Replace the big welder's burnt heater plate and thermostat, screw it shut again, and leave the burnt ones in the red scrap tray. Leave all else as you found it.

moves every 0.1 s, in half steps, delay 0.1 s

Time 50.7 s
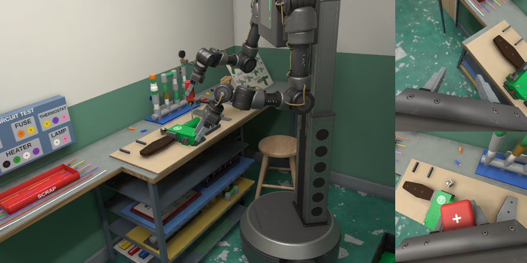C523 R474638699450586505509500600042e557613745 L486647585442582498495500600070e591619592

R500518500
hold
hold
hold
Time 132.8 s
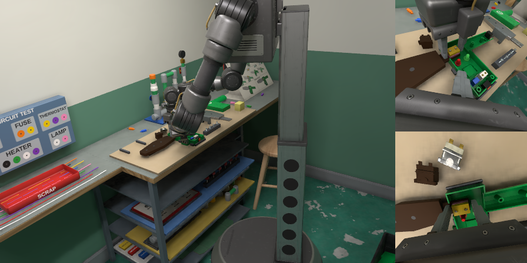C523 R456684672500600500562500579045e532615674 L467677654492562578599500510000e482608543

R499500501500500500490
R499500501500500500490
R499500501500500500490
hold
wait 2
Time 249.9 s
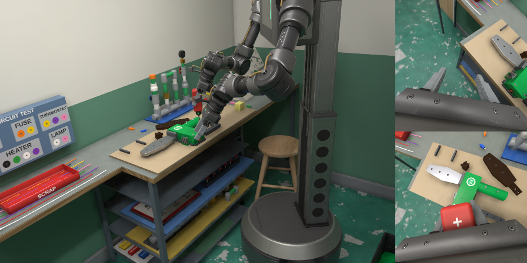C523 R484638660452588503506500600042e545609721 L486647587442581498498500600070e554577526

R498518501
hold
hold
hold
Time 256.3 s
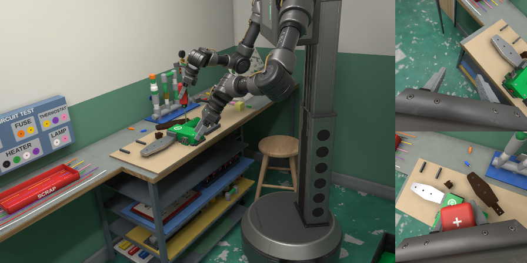C523 R465638689452588503506500600042e547610732 L486647587442581498498500600070e554577526

hold
hold
R500520500
hold
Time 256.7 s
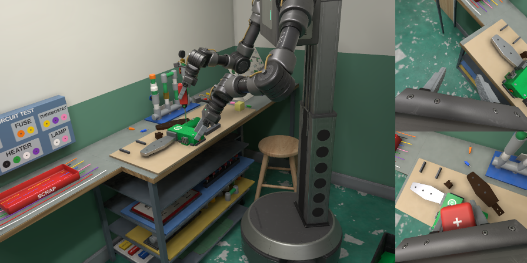C523 R465638689452588503506500600042e547610732 L486647587442581498498500600070e554577526

hold
R499520498
hold
hold
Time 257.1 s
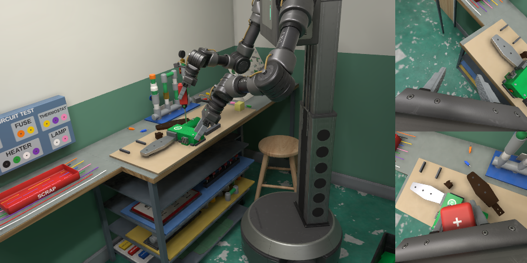C523 R465638689452588503506500600042e547610732 L486647587442581498498500600070e554577526

hold
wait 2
R499518503
R499510503
R499504503
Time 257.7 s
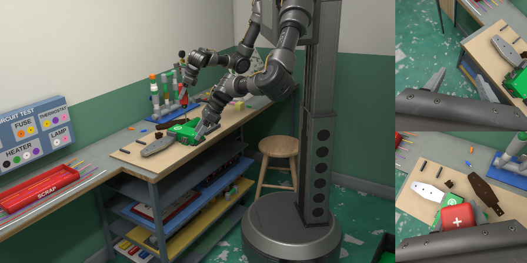C523 R466638688452588502504499600042e547610733 L486647587442581498498500600070e554577526

R498502501497500499500
R500502500497492499500
R499502498499488498500
R501502497500486500500
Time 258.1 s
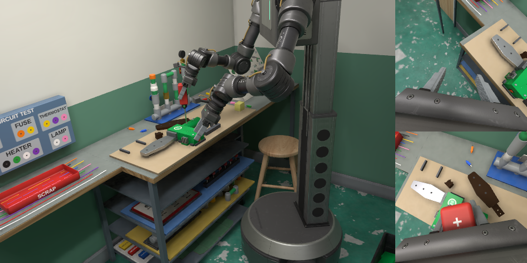C523 R465638689452588501502500600042e548611731 L486647587442581498498500600070e554577526

R499502498500490500500
hold
R500502500
hold
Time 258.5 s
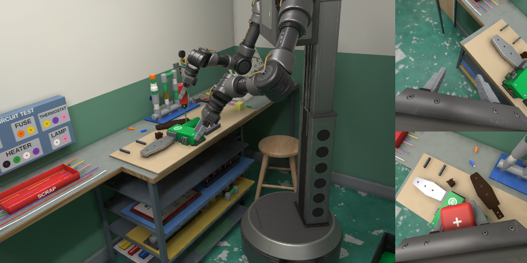C523 R465638688452588498496500600042e549611730 L486647587442581498498500600070e554577526

hold
R500480500
R502464503
R517462525500508500500
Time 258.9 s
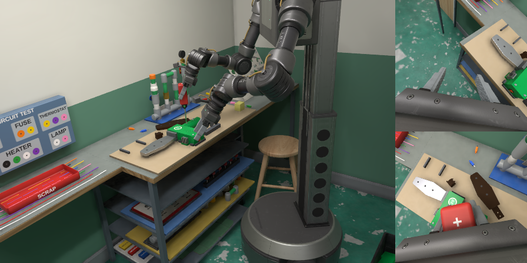C523 R465638688452588498496500600042e549611730 L485647587442582498498500600070e554577526

R537480546500516500500e544516481
R546492558500518500500
R543496556500516500500
R527498537
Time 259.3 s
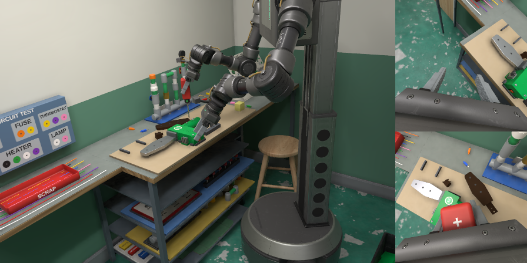C523 R470633695452588501503500600042e556614725 L485647587442582499498500600070e554577526

R512500516500506500500
hold
hold
hold
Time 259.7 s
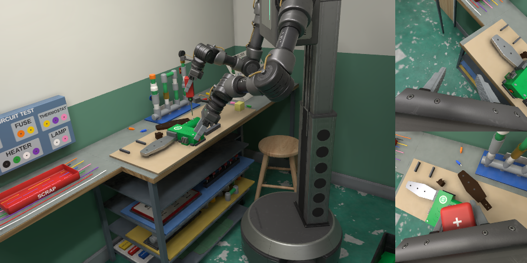C523 R474633700452588503508500600042e560615725 L485647587442582498498500600070e554577526

R502510499
R502522499
R502532499
R502530499
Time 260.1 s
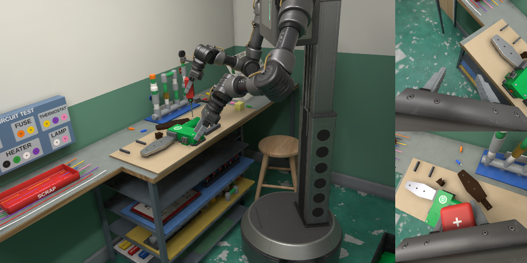C523 R474634699452588504508500600042e560615728 L485647587442581498498500600070e554577526

R502520499
hold
R500520500
R498520501498500497500
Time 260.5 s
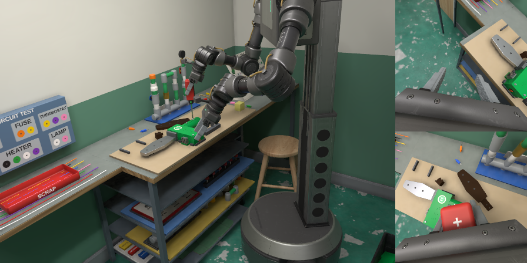C523 R474637699451587504508499600042e559614733 L486647587442581499498500600070e554577526

hold
hold
hold
hold
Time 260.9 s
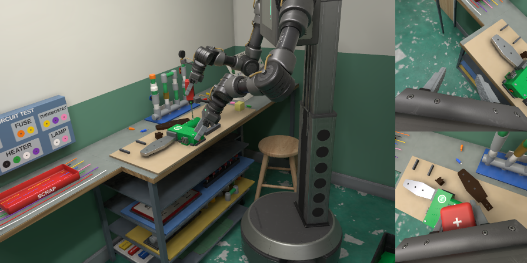C523 R474637699452588503506500600042e559615731 L486647587442581498498500600070e554577526

hold
R500518500
hold
hold
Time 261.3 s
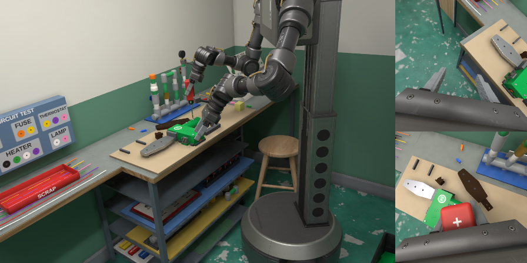C523 R474637699452588503506500600042e559615731 L486647587442581498498500600070e554577526

hold
R500518500
hold
hold
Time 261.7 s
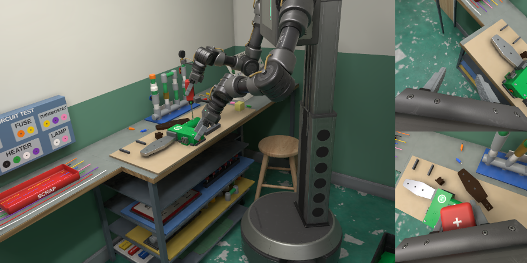C523 R474637699452588503506500600042e559615731 L486647587442581498498500600070e554577526

R500518500
hold
hold
R500518500
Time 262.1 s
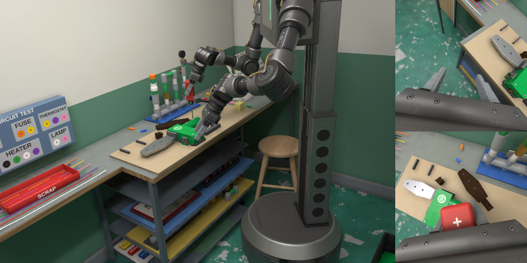C523 R474638699452588503506500600042e559615732 L486647587442581498498500600070e554577526

hold
hold
R500518500
hold
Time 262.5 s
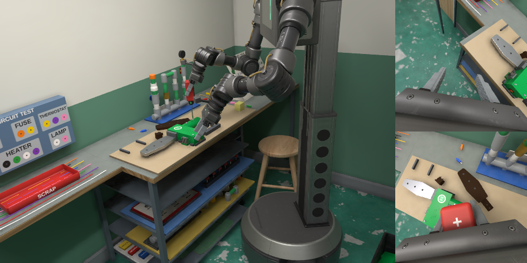C523 R474638699452588503506500600042e559615732 L486647587442581498498500600070e554577526

hold
R500518500
hold
hold
